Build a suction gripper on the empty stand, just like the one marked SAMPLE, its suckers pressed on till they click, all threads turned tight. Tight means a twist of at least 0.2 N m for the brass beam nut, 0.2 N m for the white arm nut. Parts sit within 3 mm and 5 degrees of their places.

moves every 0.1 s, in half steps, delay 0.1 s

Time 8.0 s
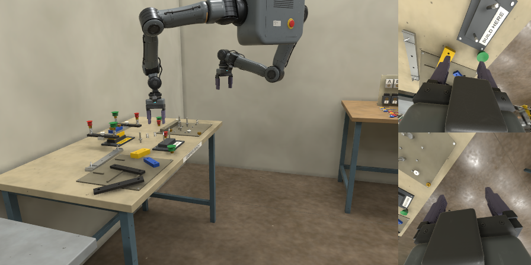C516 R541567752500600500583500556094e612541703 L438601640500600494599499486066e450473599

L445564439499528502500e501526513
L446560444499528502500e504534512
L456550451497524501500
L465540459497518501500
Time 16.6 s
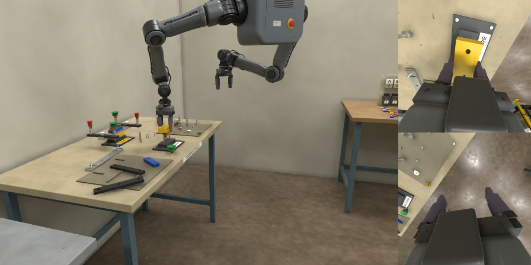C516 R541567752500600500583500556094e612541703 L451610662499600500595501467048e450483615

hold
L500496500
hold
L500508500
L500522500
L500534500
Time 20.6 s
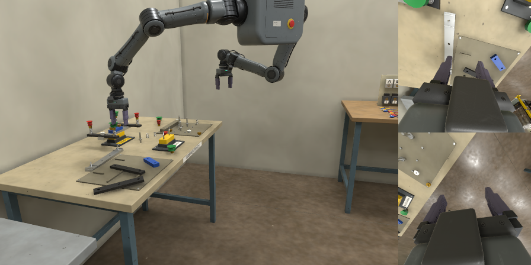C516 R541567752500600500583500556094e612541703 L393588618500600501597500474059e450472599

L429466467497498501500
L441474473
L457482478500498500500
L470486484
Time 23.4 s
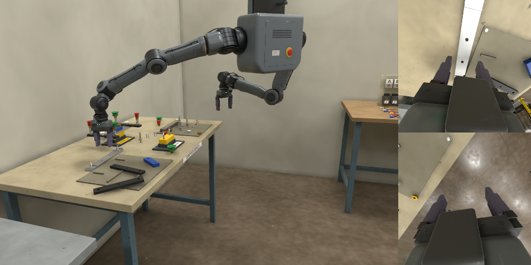C516 R541605752500600500583500556094e612576703 L378619611500600500597500475059e449516614

R500538500e500540500 L500536500e498536499
R500538500e500540500 L500536500e498536499
R500532500e499540502 L500532500e498532496
R500522500e496534502 L500524500e497522493
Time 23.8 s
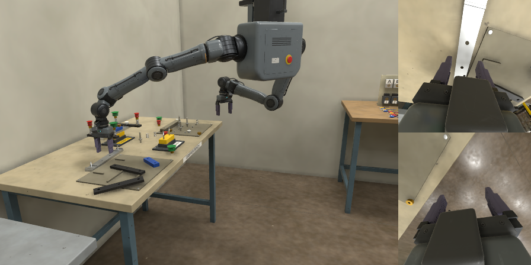C516 R541613752500600500583500556094e612585703 L378627611500600500597500475059e449524613

R500510500 L500512500
hold
hold
hold
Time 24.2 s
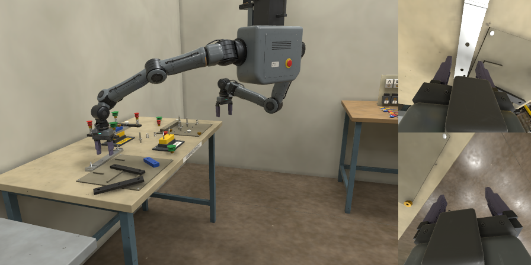C516 R541614752500600500583500556094e612587703 L378628611500600500597500475059e449525613

hold
L494514501
L492528502
L498530503
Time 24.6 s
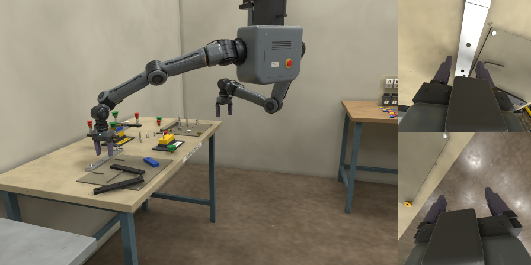C516 R541614752500600500583500556094e612587703 L377631611500600500597500475059e450530616

L499522502
hold
hold
hold
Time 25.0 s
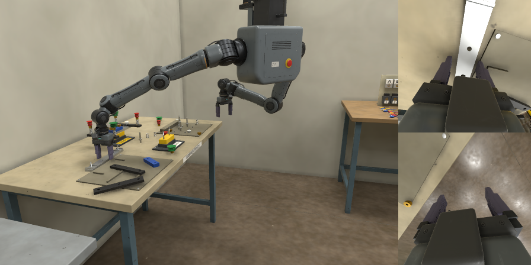C516 R541614752500600500583500556094e612587703 L377634611500600500597500475059e451534618

L500502500500500500485
hold
hold
hold
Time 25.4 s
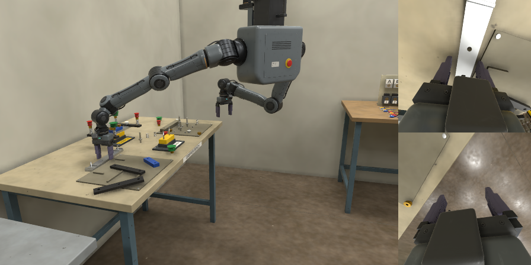C516 R541614752500600500583500556094e612587703 L377634611500600500597500475047e451534618

hold
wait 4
L500504500
L500506500500500500482
L500506500
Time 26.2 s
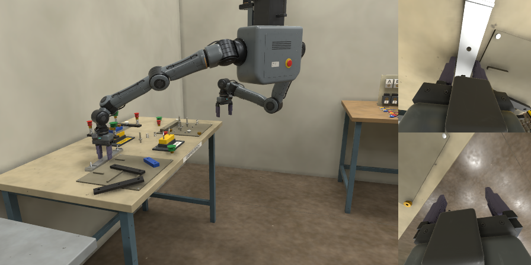C516 R541614752500600500583500556094e612587703 L377634611500600500597500475044e451535618

hold
hold
hold
hold
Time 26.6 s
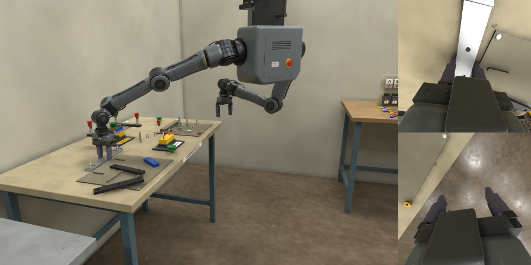C516 R541614752500600500583500556094e612587703 L377635611500600500597500475040e451536619

hold
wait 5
L501484498
L506472494
L520466485
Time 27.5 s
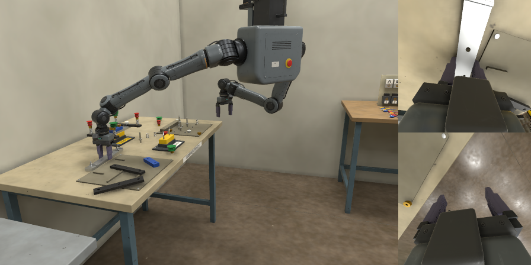C516 R541614752500600500583500556094e612587703 L378632611500600500597500475040e450531616

L537466477
L541468479
L532472485
L518478495
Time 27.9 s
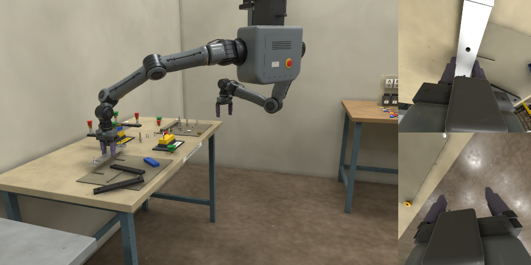C516 R541614752500600500583500556094e612587703 L385626606500600500597500475040e450518598

L506482499
L500488500
hold
L498498499
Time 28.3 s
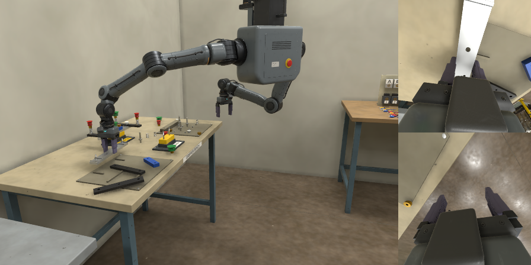C516 R541614752500600500583500556094e612587703 L386624606500600500597500475040e450516596

hold
L498496499
R498494499 L498490499
R498484499e500484500 L498480499e500482500
R497472501e500468500 L499470502e499468502
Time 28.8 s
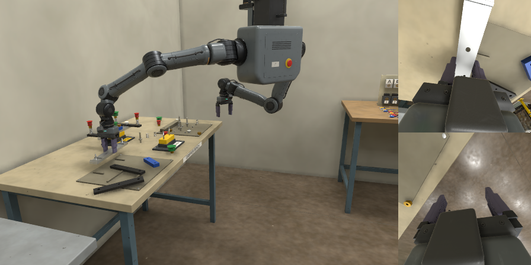C516 R541612752500600500583500556094e612586703 L386622606500600500597500475040e450515595

R499462502e500460500 L498458503e500458500
R500454500e499460502 L499450502e501456496
R500450500e497458501 L499448497e502454494
R498452499e497458501 L498450499e499456497
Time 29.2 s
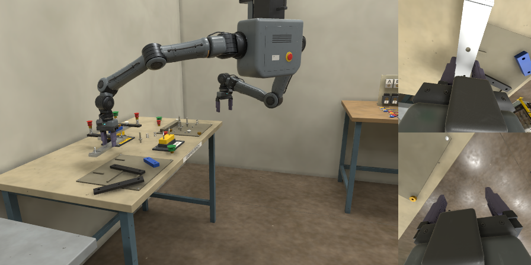C516 R541602752500600500583500556094e611577703 L386612606500600500597500475040e451505595

R498456499e499458502 L500454500e500458500
R499458502e500458500 L499456502e500458500
R499460502e500458500 L498456499e500458500
R498458499e500458500 L498456499e500458500
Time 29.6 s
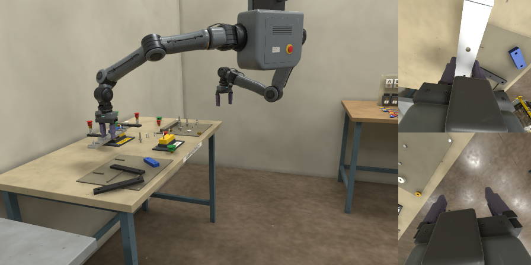C516 R541593752500600500583500556094e611568703 L386603606500600500597500475040e451496595

R498458499e500458500 L500456500e500456500
R500460500e500458500 L500456500e500456500
R500460500e500458500 L499458502e500458500
R500458500e500458500 L498456499e500458500
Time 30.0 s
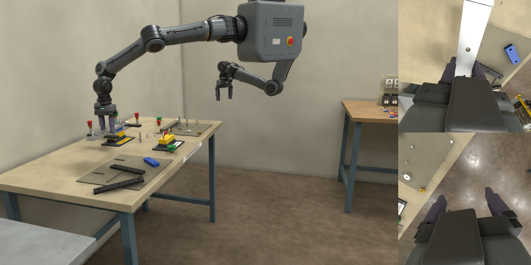C516 R541584752500600500583500556094e611558703 L386594606500600500597500475040e451487595

R498458499e500458500 L498454499e500458500
R498458499e500458500 L498454499e501458498
R500460500e500458500 L500458500e500458500
R500462500e500458500 L500460500e499458502
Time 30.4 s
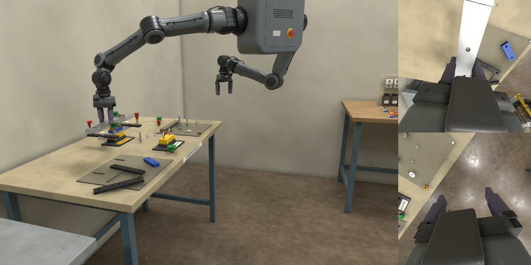C516 R541574752500600500583500556094e611549703 L386584606500600500597500475040e451478595

R500468500e503460499 L499466502e499462504
R497478501e503468499 L497474501e499472504
R500490500 Le501486503
hold
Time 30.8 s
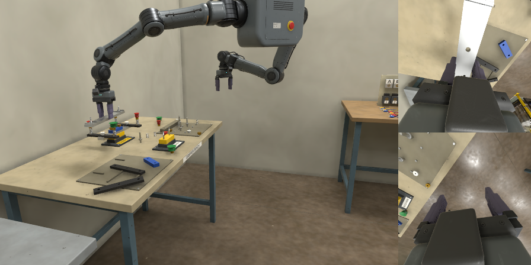C516 R541569752500600500583500556094e612542703 L386579606500600500597500475040e450472596

L501496498
hold
hold
L506500506
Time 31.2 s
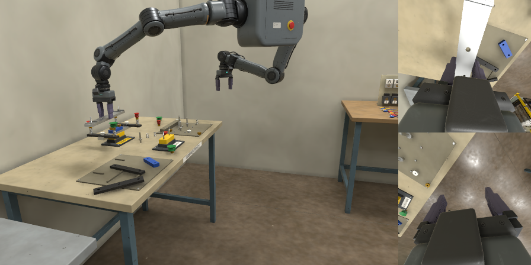C516 R541569752500600500583500556094e612543703 L386579606500600500597500475040e450472596

L516504516500502500500
L535510531
L551518546500502500500
L565524558
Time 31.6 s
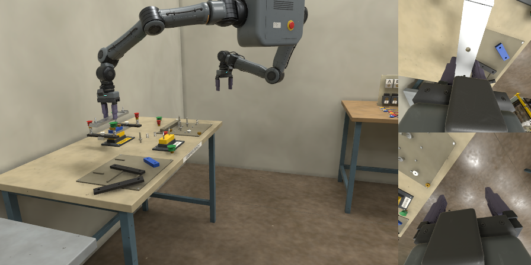C516 R541569752500600500583500556094e612543703 L393582612500600499597500474040e452470592

L572528565501504498500
L574528566
L575528567
L575528567502504501500
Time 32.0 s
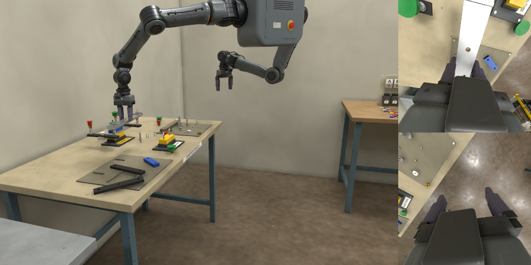C516 R541569752500600500583500556094e612543703 L410589626500600500596500473040e452471590

L574528566
L574528566501504498500
L574528566e488512535
L575528567500502500500
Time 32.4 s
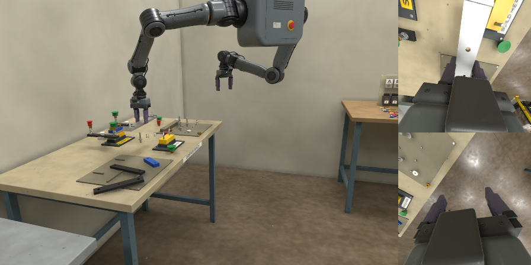C516 R541569752500600500583500556094e612543703 L427596641500600500595500470040e451473595

L573526568500504500500
L571528562
L568526560
L558520551500502500500
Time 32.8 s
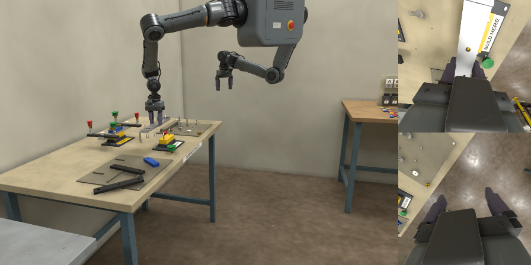C516 R541569752500600500583500556094e612543703 L443603655500600500595500469040e449479604

L544514542
L532510528501502498500
L521506519e498504521
L512502508
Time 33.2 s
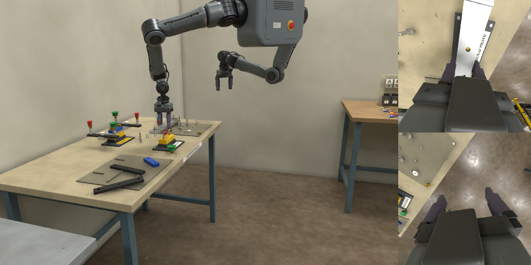C516 R541569752500600500583500556094e612542703 L451606661501600500595499467040e449482611

L502498504
hold
hold
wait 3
L500496500499500502500
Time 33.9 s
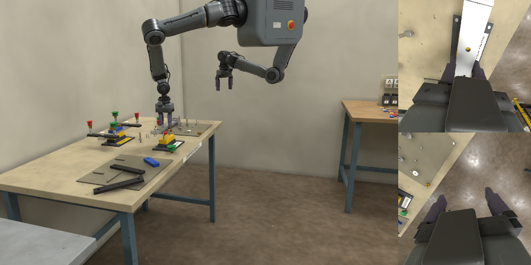C516 R541569752500600500583500556094e612542703 L451606662501600500595499467040e449482611

hold
hold
hold
L497498501
L497502501
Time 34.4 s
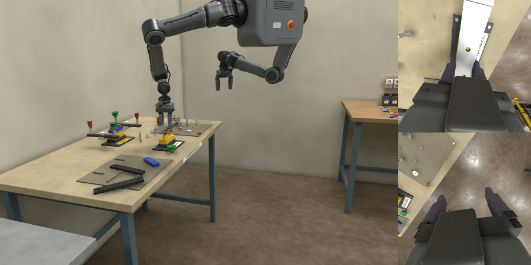C516 R541569752500600500583500556094e612542703 L451606662500600500595500467040e449482611

L499506502
L501508503
L499510502
L499510502
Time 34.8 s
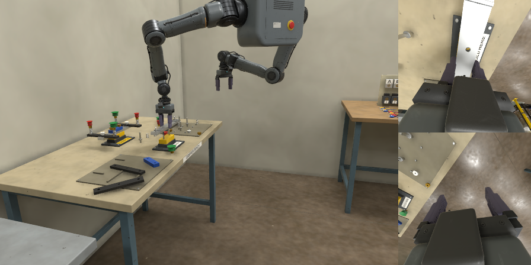C516 R541569752500600500583500556094e612542703 L451609662500600500595500467040e449483613

L500508500
L500508500
L500510500
L500498500
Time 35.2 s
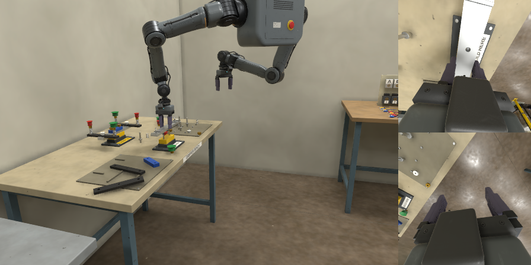C516 R541569752500600500583500556094e612542703 L451609662500600500595500467040e449484613

hold
hold
hold
hold
hold
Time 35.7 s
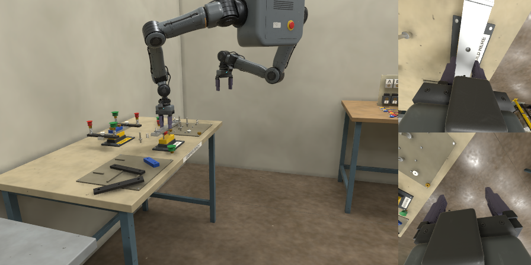C516 R541569752500600500583500556094e612542703 L451609662500600500595500467040e449484613

L502498497
L505500496497500501500
L503500499
L502500504
L501500503
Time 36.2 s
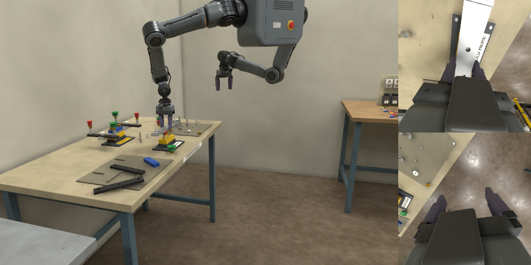C516 R541569752500600500583500556094e612542703 L451610662500600498595500468040e449484614

L499498504
L498498503
L496498502
L497498501
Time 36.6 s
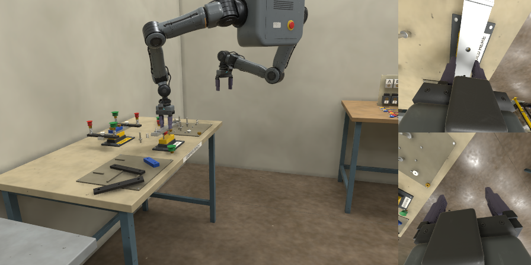C516 R541569752500600500583500556094e612542703 L451610662500600498594500467040e449484614

L498496499
L499496497
L501498498
L502502501
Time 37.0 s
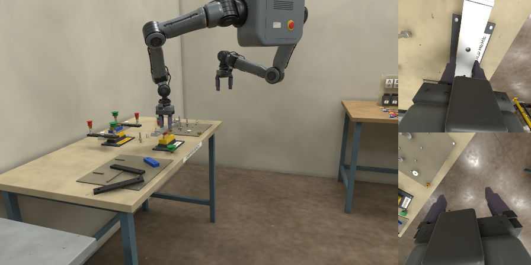C516 R541569752500600500583500556094e612542703 L451610662500600499595500467040e449484613

L501504503
hold
hold
hold
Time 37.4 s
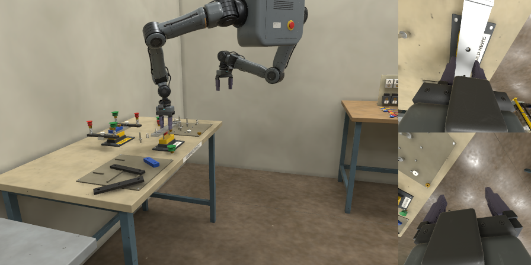C516 R541569752500600500583500556094e612542703 L451611662500600498595500467040e450485614

L500500500
L500504500
L500504500
hold
hold
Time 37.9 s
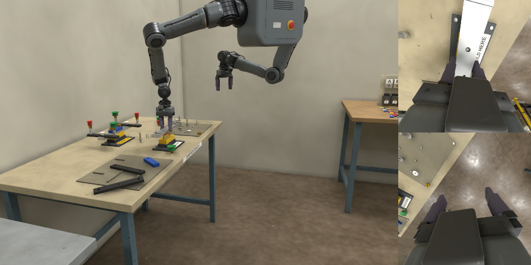C516 R541569752500600500583500556094e612542703 L451612662500600499595500467040e450485614

L500512500
L500526500
L500532500
L500530500
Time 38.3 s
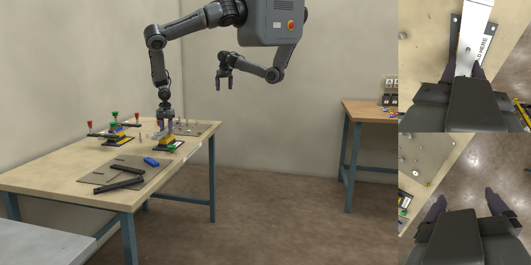C516 R541569752500600500583500556094e612542703 L451617662500600499595500467040e450488617

L502526501
L500516500
L500508500
hold
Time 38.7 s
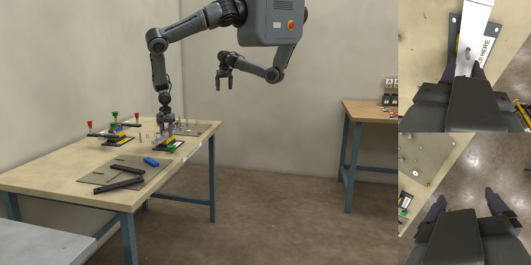C516 R541569752500600500583500556094e612542703 L451621662500600499594500467040e451491618

hold
L500500500500500500511
hold
hold
hold
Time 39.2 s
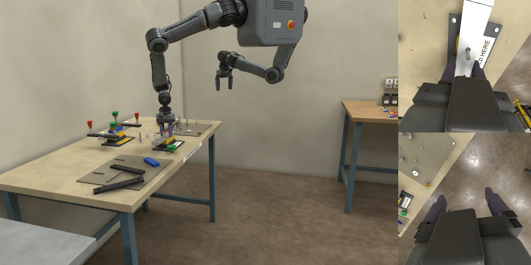C516 R541569752500600500583500556094e612542703 L451621662500600499594500467049e451491618

L500500500
hold
L500488500
L500468500
L497454491500496500500
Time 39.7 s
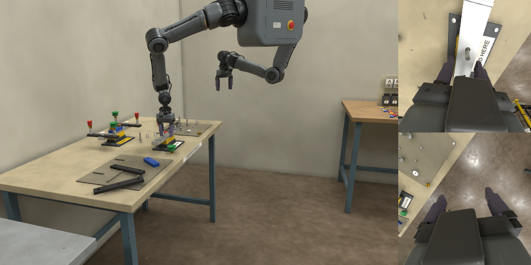C516 R541569752500600500583500556094e612542703 L451619662500600499594500467051e451489617

L495450475500490500500
L493458452500482500500e496464449
L488476425500474500500
L486488406500466500500
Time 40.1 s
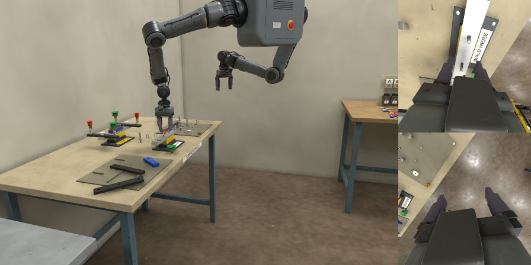C516 R541569752500600500583500556094e612542703 L450609655500600499597500477051e450482605

L487492400500464500500
L487496405500464500500
L486504406501466498500
L486512406501466498500
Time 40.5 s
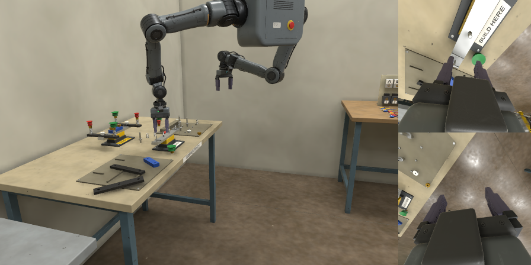C516 R541569752500600500583500556094e612542703 L447608633500600499600500504051e453476590

L485520408500464500500
L487530412500464500500
L487540412500464500500
L487542415502466501500
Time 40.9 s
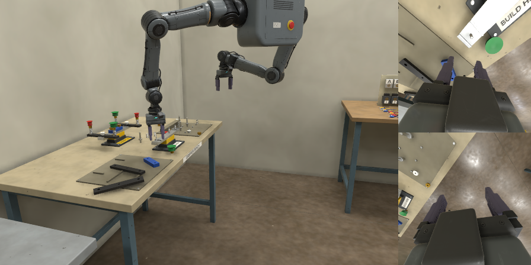C516 R541569752500600500583500556094e612542703 L443614613501600499595500531051e455476584

L487542419501468503500
L488536427499470502500
L491530441500476500500
L493522457500482500500
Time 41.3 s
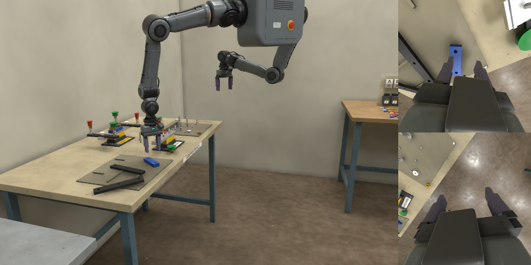C516 R541569752500600500583500556094e612542703 L440622596500600499585500553051e456480584

L497516469500488500500
L498508484500492500500
L499504494
L498500499
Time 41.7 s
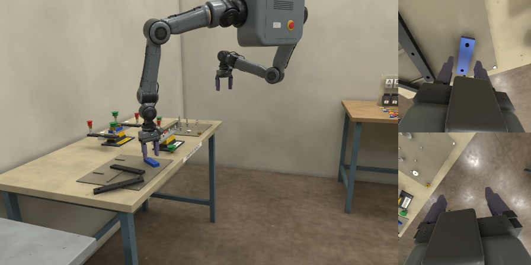C516 R541569752500600500583500556094e612542703 L439625591500600500580500560051e457482585

hold
hold
hold
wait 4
L502520501e498514518
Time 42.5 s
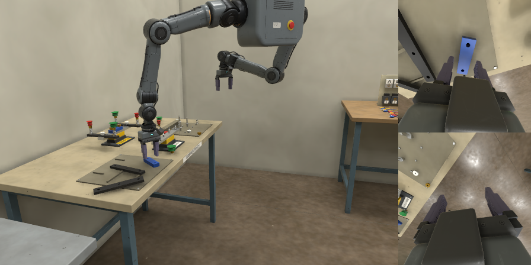C516 R541569752500600500583500556094e612542703 L439625590500600499580500560051e457482585

L502538501502500501500e497532529
L501538506e501536524
L502526501
L498514499
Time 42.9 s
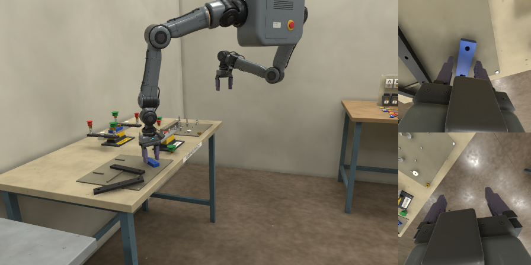C516 R541569752500600500583500556094e612542703 L440632591500600500580500560051e457489590

hold
hold
L502498501500500500467
hold
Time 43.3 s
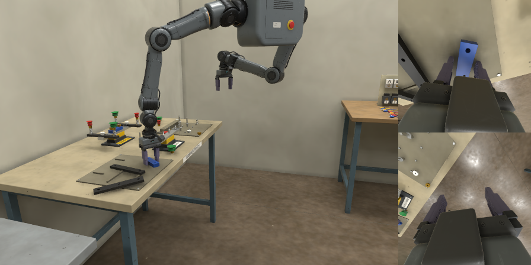C516 R541569752500600500583500556094e612542703 L440633591500600500580500560051e457489590

L500500500
hold
hold
hold
